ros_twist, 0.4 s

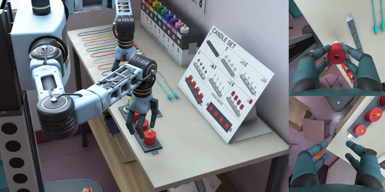R 350 -320 160, 0 0 -100, 62 78 0, 43, tips 19 -30 131, 19 30 131, -19 30 132, -19 -30 131. L 337 48 134, 0 1 -100, 97 -23 -1, 24, tips 19 20 130, 19 -20 130, -19 -21 130, -19 20 131. Base. Camera 207 -1400 1015, 11 82 -56, 99 -14 0

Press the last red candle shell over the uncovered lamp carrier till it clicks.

right_twist: {linear: {x: 0.000, y: -0.001, z: 0.000}, angular: {x: 0.00, y: 0.00, z: 0.00}}
right_gripper: {position: 0.044}
right_thumb: {thumb_x: 0.000, thumb_y: 0.000, thumb_z: 0.000}
right_index: {index_x: 0.000, index_y: 0.000, index_z: 0.000}
right_middle: {middle_x: 0.000, middle_y: 0.000, middle_z: 0.000}
right_ring: {ring_x: 0.000, ring_y: 0.000, ring_z: 0.000}
left_twist: {linear: {x: 0.005, y: -0.080, z: -0.116}, angular: {x: 0.00, y: 0.00, z: 0.00}}
left_gripper: {position: 0.009}
left_thumb: {thumb_x: -0.001, thumb_y: 0.002, thumb_z: 0.003}
left_index: {index_x: 0.003, index_y: 0.003, index_z: -0.001}
left_middle: {middle_x: 0.003, middle_y: -0.001, middle_z: 0.000}
left_ring: {ring_x: 0.003, ring_y: -0.001, ring_z: 0.002}
cmd_vel: {linear: {x: 0.000, y: 0.000}, angular: {z: 0.000}}
